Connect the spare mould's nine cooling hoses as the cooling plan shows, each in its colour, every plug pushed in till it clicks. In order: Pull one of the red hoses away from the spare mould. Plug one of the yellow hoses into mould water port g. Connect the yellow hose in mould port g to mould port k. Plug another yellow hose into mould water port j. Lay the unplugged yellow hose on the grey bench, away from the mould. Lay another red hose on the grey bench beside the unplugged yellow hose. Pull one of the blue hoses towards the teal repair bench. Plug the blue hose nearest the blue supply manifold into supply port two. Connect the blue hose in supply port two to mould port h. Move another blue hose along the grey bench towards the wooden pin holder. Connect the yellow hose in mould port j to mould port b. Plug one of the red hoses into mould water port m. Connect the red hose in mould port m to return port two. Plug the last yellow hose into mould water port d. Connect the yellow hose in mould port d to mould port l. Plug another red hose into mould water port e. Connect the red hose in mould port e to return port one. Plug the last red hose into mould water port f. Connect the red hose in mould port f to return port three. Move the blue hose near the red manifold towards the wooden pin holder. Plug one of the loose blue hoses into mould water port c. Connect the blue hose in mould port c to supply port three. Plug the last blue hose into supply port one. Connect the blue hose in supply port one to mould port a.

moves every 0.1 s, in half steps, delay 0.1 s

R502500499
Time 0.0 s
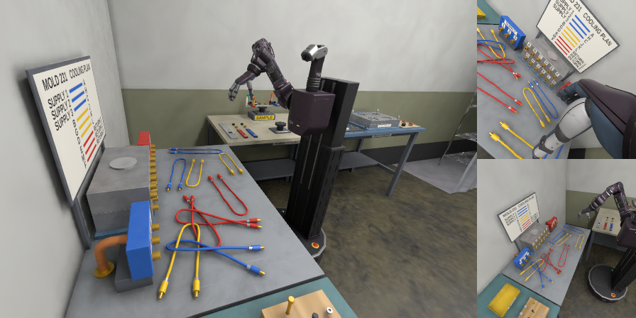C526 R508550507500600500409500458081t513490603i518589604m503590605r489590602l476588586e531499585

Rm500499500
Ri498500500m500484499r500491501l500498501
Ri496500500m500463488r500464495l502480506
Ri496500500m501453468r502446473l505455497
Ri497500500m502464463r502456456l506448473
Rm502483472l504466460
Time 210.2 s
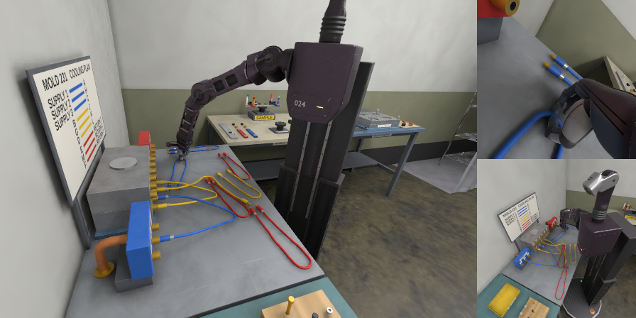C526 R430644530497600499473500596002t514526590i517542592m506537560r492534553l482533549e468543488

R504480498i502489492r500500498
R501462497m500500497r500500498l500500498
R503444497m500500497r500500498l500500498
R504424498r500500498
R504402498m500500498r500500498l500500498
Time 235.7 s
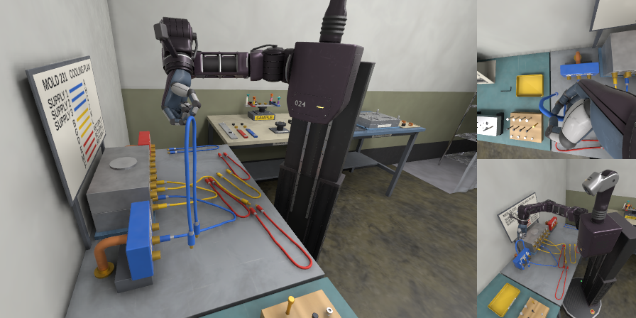C526 R478536362566551445436577494002t514526591i516542592m506538553r491536547l482535543e454515452

R514562466497490519500e504502472
R513568479496494517500e504520483
R517572493499496513500e503528492
R525570503501496513500e504528494
R536568509505494511500e504522490
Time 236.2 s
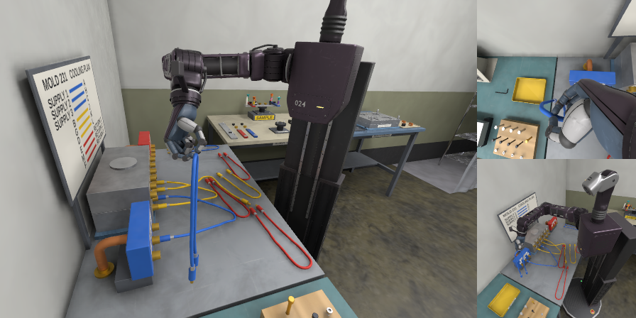C526 R481553353562559449426566487002t514526591i516542592m506538553r491536547l482535543e455517444

R544564512506492510500
R554562514510492509500
R564560519512490508500
R576562520516488508500
R585564521518486508500e515514453
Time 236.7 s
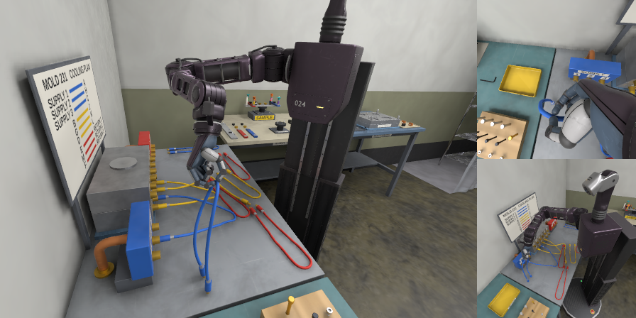C526 R493571357560568459422560486002t514526591i516542592m506538553r491536547l482535543e457524440

R592564524519486505500e520502440
R598564526521484504500e526494428
R598568526521484504500e536498420
R598574526522484506500e546504414
R592576524520486507500e555518419
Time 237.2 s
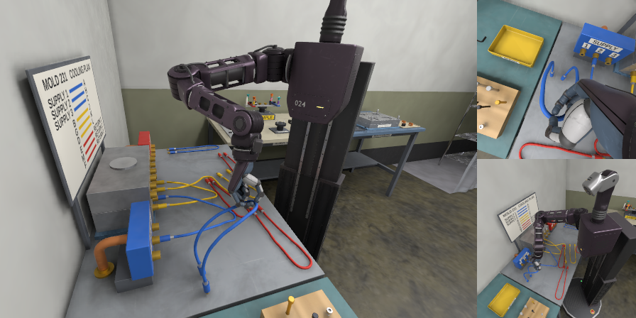C526 R517589364561577480421559485002t514526591i516542592m506538553r491536547l482535543e463526422

R590582523518488508500
R585586521514490507500
R578588522511490511500
R574586521509492511500
R569586519507494512500
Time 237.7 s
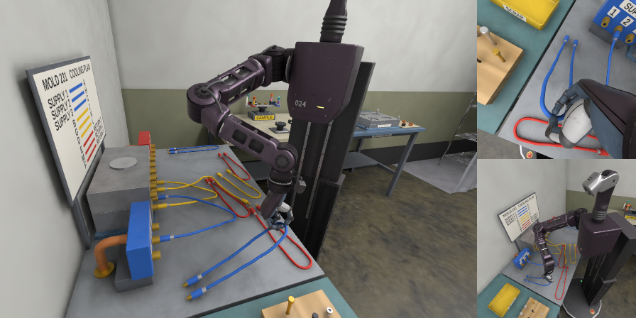C526 R540611370556583498418555485002t514526591i516542592m506538553r491536547l482535543e480537405

R556578516505496513500
R549570514504496514500
R540560512501498513500
R532550510500498511500e549548508
R525540507498500510500e536550520
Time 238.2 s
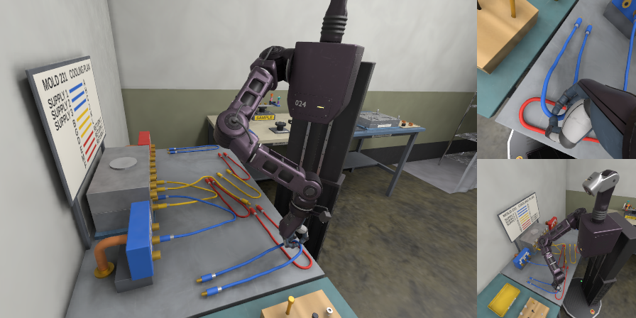C526 R554632375546588505413547484002t514526591i516542592m506538553r491536547l482535543e499552399

R518532506497500508500e528544521
R512522504498500505500e520532518
R507514501e512520514
hold
R501502502
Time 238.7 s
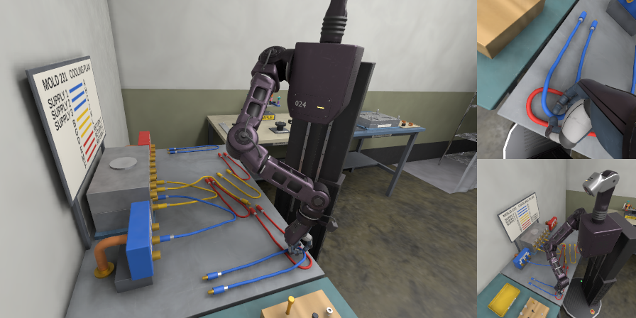C526 R558640376541591504410541484002t514526591i516542592m506538553r491536547l482535543e506562404

hold
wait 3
R501500502
R501502502
hold
hold
